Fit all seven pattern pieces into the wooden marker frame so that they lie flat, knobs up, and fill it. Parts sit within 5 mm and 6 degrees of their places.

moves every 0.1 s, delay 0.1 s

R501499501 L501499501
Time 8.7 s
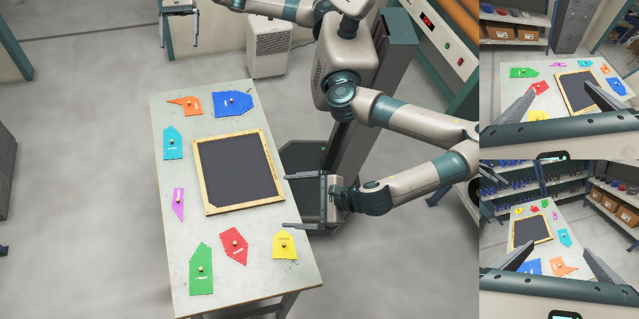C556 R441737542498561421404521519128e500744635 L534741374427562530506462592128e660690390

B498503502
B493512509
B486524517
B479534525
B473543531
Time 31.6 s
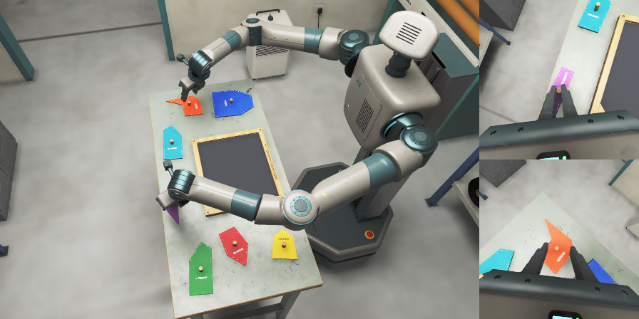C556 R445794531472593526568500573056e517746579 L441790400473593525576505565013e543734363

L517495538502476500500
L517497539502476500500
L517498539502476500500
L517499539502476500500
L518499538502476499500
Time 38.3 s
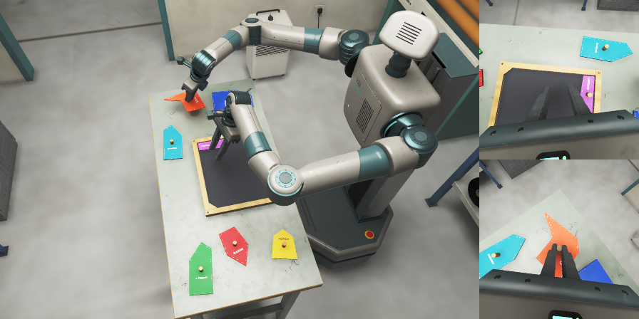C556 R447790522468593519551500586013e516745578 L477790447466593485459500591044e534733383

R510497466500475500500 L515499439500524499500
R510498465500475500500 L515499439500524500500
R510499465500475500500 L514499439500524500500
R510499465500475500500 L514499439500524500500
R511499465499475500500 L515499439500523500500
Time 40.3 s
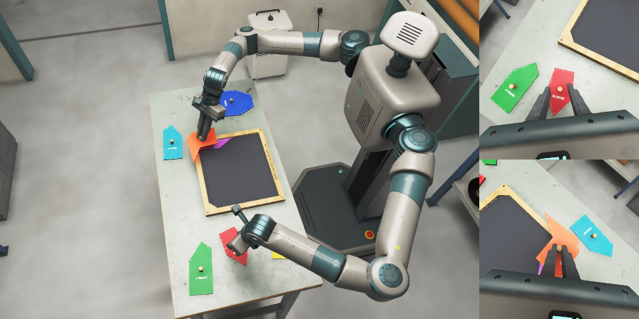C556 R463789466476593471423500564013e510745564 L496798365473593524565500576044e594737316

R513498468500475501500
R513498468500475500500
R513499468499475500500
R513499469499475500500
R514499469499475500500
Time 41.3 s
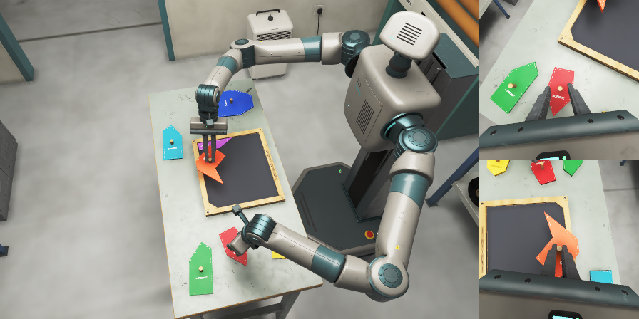C556 R473789440500593463400500499013e506745544 L497798365473593523566500575044e594737316

R514499470500476500500
R513498470500476500500
R514498470500475501500
R514498471500475501500
R513499471500475501500
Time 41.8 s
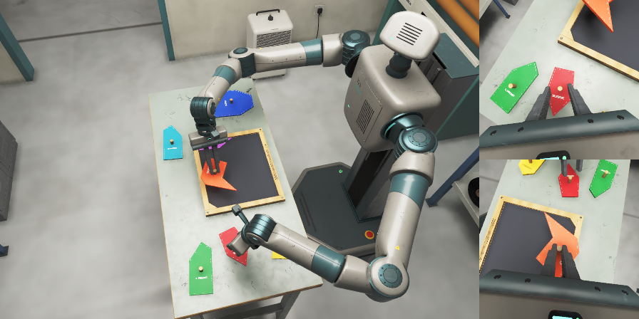C556 R479789427513593465406500465013e505744529 L497798365473593523566500575044e594737316

R513501471500475500500
R513506471500475500500
R512514475500478500500
R509524481499484501500
R506527489499490501500
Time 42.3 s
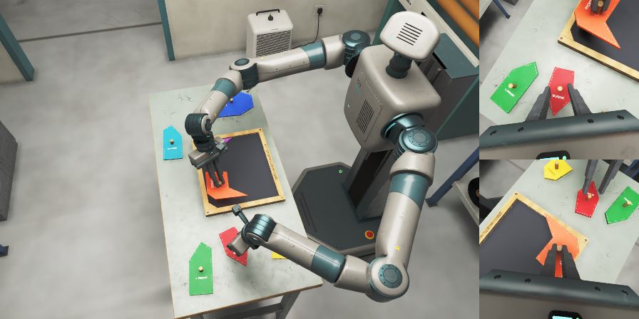C556 R483792416524593472423500436013e506742511 L497798365473593523566500575044e594737316

R504523495
R502514499
R502507500500499500500
hold
R501500501
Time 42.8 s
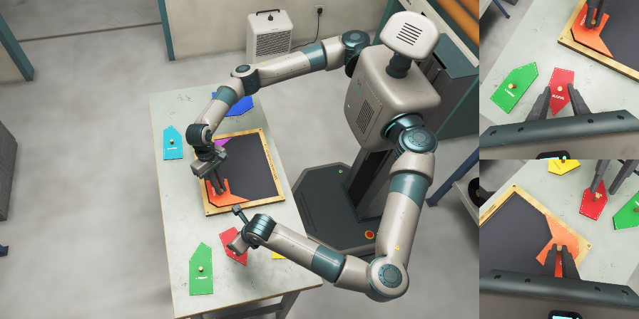C556 R484800414525593473428499431013e508746507 L497798365473593523566500575044e594737316

hold
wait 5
R501499502 L500498503
R501499503
hold
hold
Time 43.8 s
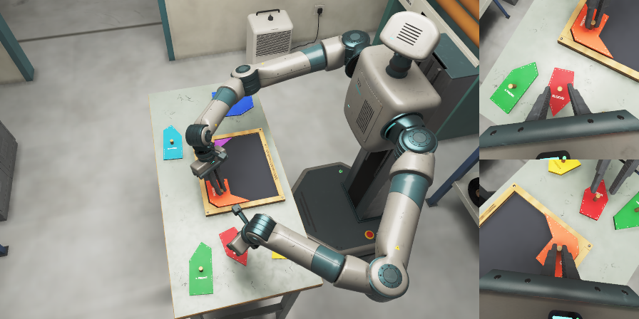C556 R484800414526593473428500431013e508746507 L497798365473593524566500575044e594737316

hold
hold
R500499502 L501503502
R499500503500500499500 L501508502
R499501503 L501512502
L501514501
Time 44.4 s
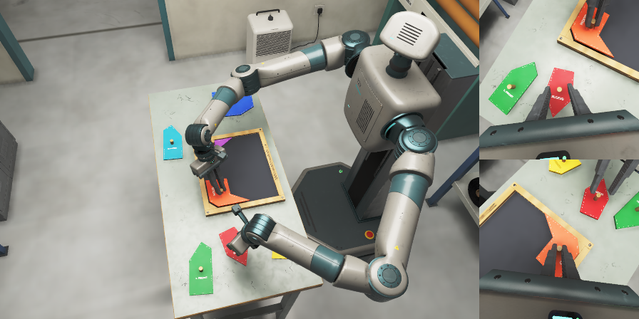C556 R484800414526593473428500431013e508746507 L497800366473593523566500575044e593737317

R500502502 L501514501
R501503501 L501513501
R500504501 L501509501
R500504500 L500506501
R500503500
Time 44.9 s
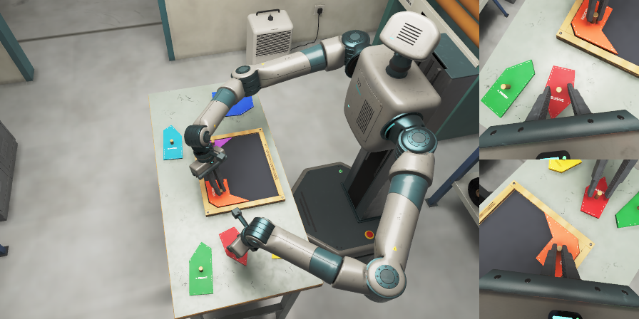C556 R484802414527593473428500431013e508747507 L497805366473593524566500575044e594740317

R501502500
hold
hold
hold
L501499501500500500460
L501499501500500500460
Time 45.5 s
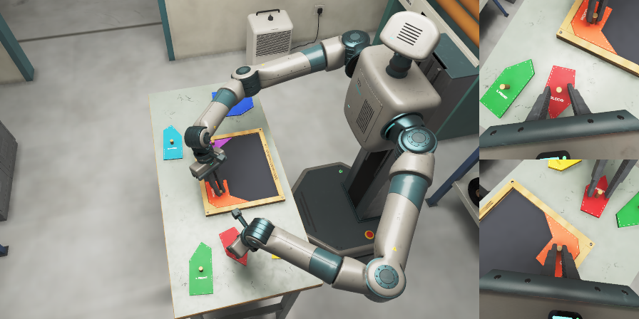C556 R483803414526593473428500431013e508747506 L496806366473593523566500575044e593740317

L501499501500500500460
hold
hold
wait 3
R501499501500500500531
hold
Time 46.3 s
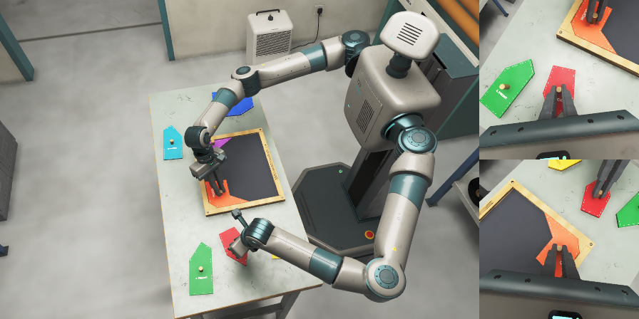C556 R483803414526593473428500431017e508747506 L496806366473593524566500575013e594740317

hold
hold
R501493501
R501482501
R498471504500504500500
R493464509500511500500
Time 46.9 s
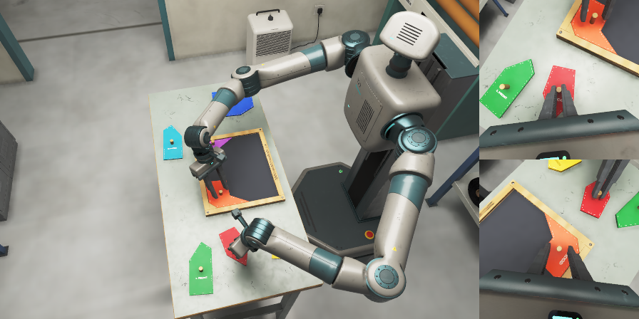C556 R484801414526593473428501431044e508746506 L496806366473593524566500575013e594740317

R488467514500517500500
R485477517499522500500
R483488519499524500500
R483495520500525500500
R483498520500525500500
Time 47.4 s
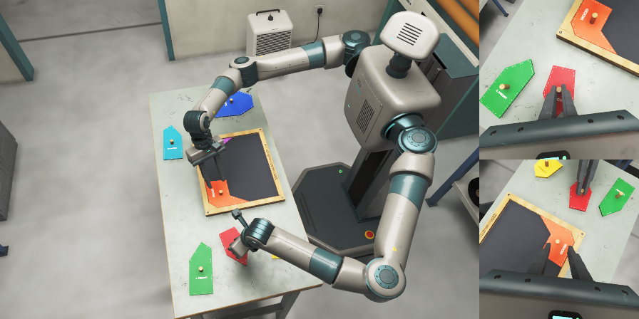C556 R479790419519593468414500449044e506742515 L496806366473593524566500575013e594740317

R483498519500525500500
R482499520500525500500 L501494501
R482499520499525500500 L501485501
R482499521500526500500 L500471505500498500500
R482499521500526500500 L498456511500495500500
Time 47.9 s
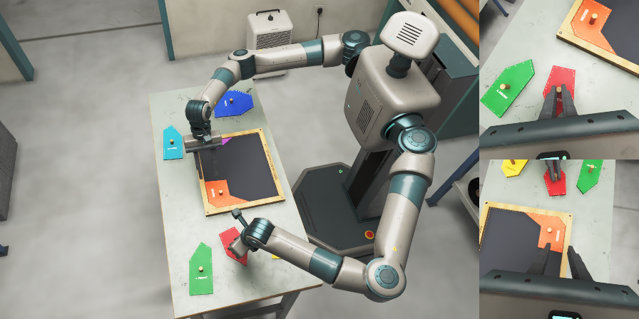C556 R471790426507593463402500482044e505742526 L497805366473593524566500575013e594740317

R483498521500525500500 L496453522500490500500
R482498521500525500500 L493462533500484500500
R482499522500525500500 L492477542500480500500e471487514
R482499522500525500500 L490488547500477500500e466492518
R482499522500525500500 L490495548500477500500
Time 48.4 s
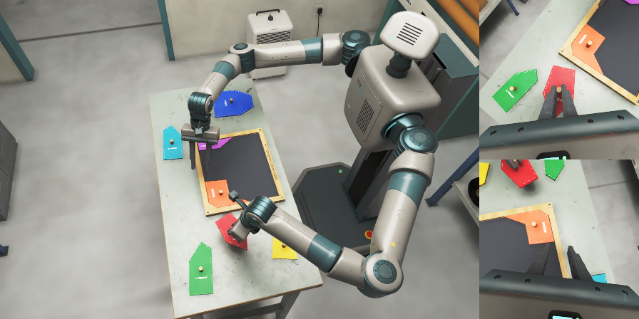C556 R464790434494593463402500518044e505742535 L494790374470593519553500585013e588734319

R482498522500526500500 L490497549501476500500
R482499521500526501500 L490498549501476500500
R482499522500526501500 L491498548500476500500
R483499522500525501500 L491498548500476500500
R483499522500525500500 L491498548500476500500
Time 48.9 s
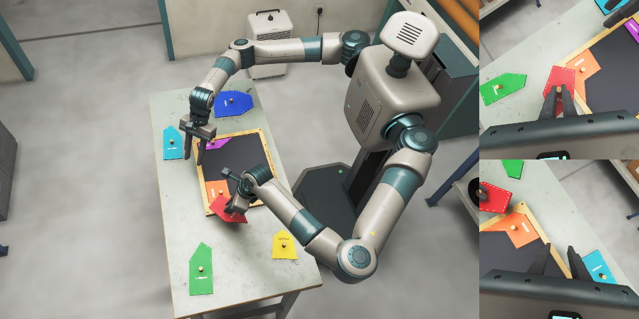C556 R456790442481593468414500551044e505742540 L490789393466594508523500597013e573733328

R483499523500525500500 L491498549500476500500
R483499523500525500500 L491499549500476501500e456499545
R483499523500526500500 L491499548500476501500e457497548
R483499523500526500500 L492499548500476501500
R483499523500526500500 L492498548500476500500
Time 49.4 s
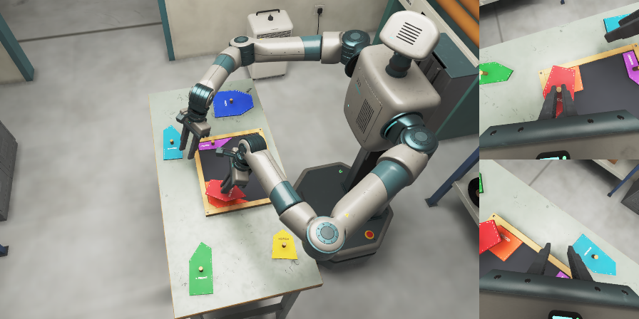C556 R449790451471593476437501578044e505741543 L486789412465594496489500599013e556732344

R484498523500525500500 L492498548500476500500
R484498523500525501500 L492501548500476500500
R485499523501525501500 L493508548500476501500
R485499522501525501500 L494516541500479501500
R485499522500525500500 L496524530500485501500
